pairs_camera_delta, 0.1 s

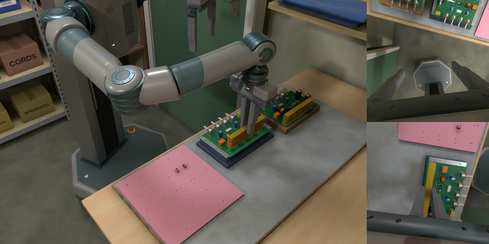R 193 15 980, 2 77 64, -64 -48 60, 15. L 64 -281 1107, 2 77 64, -47 57 -67, 128. Base. Camera 753, -2 -77 -64

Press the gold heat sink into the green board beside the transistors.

R: position x=+0 y=-1 z=+0 rotation rx=-0.1 ry=+0.1 rz=-0.1 grip=-15 | base forward=+0 left=+0 turn_left=+0.0
